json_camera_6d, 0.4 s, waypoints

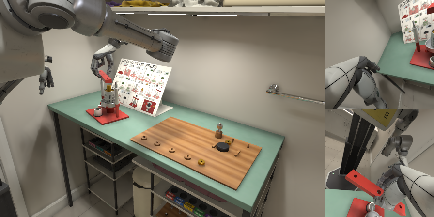R -293 -169 1060, -3 93 37, -90 13 -41, 24, tips 15 32 134, 26 72 135, 7 72 135, -11 46 60. L -580 -102 1073, -3 92 38, 17 38 -91, 104, tips 9 10 133, 25 -112 135, 6 -113 135, -11 -113 131. Base. Camera 1370, 3 -92 -38
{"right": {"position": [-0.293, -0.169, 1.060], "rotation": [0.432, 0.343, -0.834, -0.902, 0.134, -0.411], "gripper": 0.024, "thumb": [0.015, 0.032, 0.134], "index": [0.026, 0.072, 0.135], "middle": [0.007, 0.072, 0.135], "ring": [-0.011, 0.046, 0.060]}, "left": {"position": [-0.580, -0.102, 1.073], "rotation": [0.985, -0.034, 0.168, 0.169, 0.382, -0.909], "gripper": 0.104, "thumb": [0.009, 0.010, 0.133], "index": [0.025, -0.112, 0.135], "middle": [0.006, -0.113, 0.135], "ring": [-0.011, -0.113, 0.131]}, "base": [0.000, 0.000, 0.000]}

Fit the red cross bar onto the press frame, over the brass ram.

{"right": {"position": [-0.313, -0.201, 1.132], "rotation": [0.591, 0.321, -0.740, -0.806, 0.201, -0.556], "gripper": 0.009, "thumb": [0.017, 0.065, 0.120], "index": [0.023, 0.053, 0.129], "middle": [0.006, 0.055, 0.128], "ring": [-0.011, 0.045, 0.061]}, "left": {"position": [-0.581, -0.101, 1.073], "rotation": [0.985, -0.036, 0.167, 0.168, 0.381, -0.909], "gripper": 0.104, "thumb": [0.009, 0.010, 0.133], "index": [0.025, -0.112, 0.135], "middle": [0.006, -0.113, 0.135], "ring": [-0.011, -0.113, 0.131]}, "base": [0.000, 0.000, 0.000]}
